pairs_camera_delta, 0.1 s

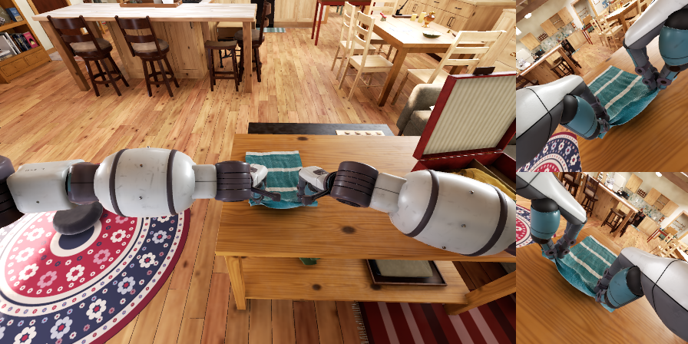R 150 86 710, -5 65 76, -20 -75 63, 0, tips 22 49 154, 31 63 155, 7 62 154. L 1 79 725, 6 64 76, -21 76 -62, 0, tips 22 -45 154, 31 -62 155, 7 -62 153. Base. Head 0 45. Camera 1449, 0 -71 -71

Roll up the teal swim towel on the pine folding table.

R: position x=+0 y=+26 z=-5 rotation rx=-1.5 ry=+0.0 rz=+0.0 grip=+1 thumb thumb_x=+5 thumb_y=+37 thumb_z=-18 index index_x=-4 index_y=-25 index_z=-12 middle middle_x=+0 middle_y=-11 middle_z=-6 | L: position x=-1 y=+25 z=-6 rotation rx=-1.5 ry=+0.0 rz=+0.0 thumb thumb_x=+4 thumb_y=-36 thumb_z=-16 index index_x=-3 index_y=+25 index_z=-12 middle middle_x=+0 middle_y=+9 middle_z=-5 | base forward=+0 left=+0 turn_left=+0.0
